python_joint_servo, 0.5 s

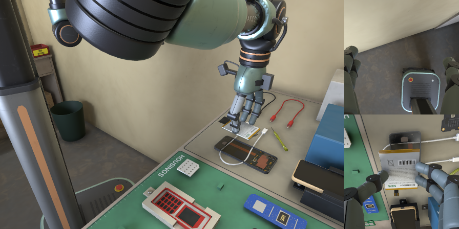R joints -21 62 116 56 -82 7, 343 -423 98, 1 0 -100, 96 28 1, 41, tips 0 -29 145, 12 29 146, -12 29 147. L joints -4 2 129 1 -103 91, 439 242 160, 37 0 -93, 0 -100 0, 126, tips 0 75 145, 12 -74 147, -12 -74 147. Torso joints 794. Base. Camera -43 -738 398, 44 74 -51, 86 -51 0
right.servo_j([-0.366, 1.075, 2.021, 0.971, -1.433, 0.115])
right.gripper.move(0.041)
right.move_thumb(0.000, -0.029, 0.145)
right.move_index(0.012, 0.029, 0.146)
right.move_middle(-0.012, 0.029, 0.147)
left.servo_j([-0.075, 0.030, 2.259, 0.025, -1.802, 1.589])
left.gripper.move(0.126)
left.move_thumb(0.000, 0.075, 0.145)
left.move_index(0.012, -0.074, 0.147)
left.move_middle(-0.012, -0.074, 0.147)
torso.move(0.794)
base.move(0.000, 0.000, 0.000)

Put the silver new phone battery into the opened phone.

right.servo_j([-0.366, 1.077, 2.020, 0.973, -1.430, 0.115])
right.gripper.move(0.026)
right.move_thumb(0.000, -0.021, 0.143)
right.move_index(0.012, 0.023, 0.145)
right.move_middle(-0.012, 0.022, 0.145)
left.servo_j([-0.073, 0.026, 2.258, 0.021, -1.803, 1.586])
base.move(-0.001, 0.005, 0.046)
